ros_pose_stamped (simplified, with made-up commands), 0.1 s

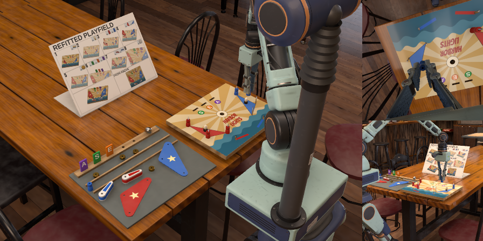R 429 -381 130, 0 0 -100, 0 100 0, 14. Base. Camera -446 907 1154, 55 -57 -61, -72 -69 0
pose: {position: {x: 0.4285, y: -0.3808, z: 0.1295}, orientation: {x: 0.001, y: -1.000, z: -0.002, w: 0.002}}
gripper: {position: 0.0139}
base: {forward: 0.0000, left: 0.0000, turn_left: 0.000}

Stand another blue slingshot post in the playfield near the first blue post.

pose: {position: {x: 0.4230, y: -0.4125, z: 0.1245}, orientation: {x: 0.001, y: -1.000, z: 0.002, w: 0.001}}
gripper: {position: 0.0000}
base: {forward: -0.0001, left: 0.0001, turn_left: 0.000}
